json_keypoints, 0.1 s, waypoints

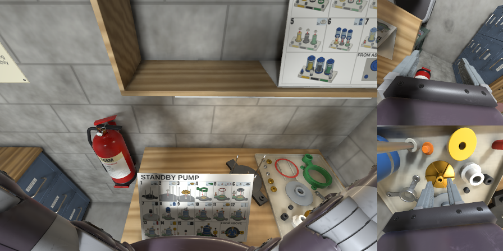R 263 -546 72, 1 0 -100, -14 99 0, 33. L 136 386 216, 0 -1 -100, -30 95 -1, 94. Base. Camera 23 0 805, 72 1 -69, 1 -100 0
{"right": {"points": [261.4, -545.9, 192.2, 266.7, -572.1, 72.3, 259.2, -520.0, 72.1]}, "left": {"points": [135.9, 386.8, 335.9, 118.8, 440.5, 215.6, 152.8, 331.6, 216.2]}, "base": [0.0, 0.0, 0.000]}

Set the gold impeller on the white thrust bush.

{"right": {"points": [261.5, -545.8, 177.2, 266.7, -572.1, 57.3, 259.2, -520.0, 57.1]}, "left": {"points": [136.4, 387.0, 335.8, 119.2, 440.8, 215.6, 153.2, 332.0, 216.0]}, "base": [0.4, -0.4, 0.001]}
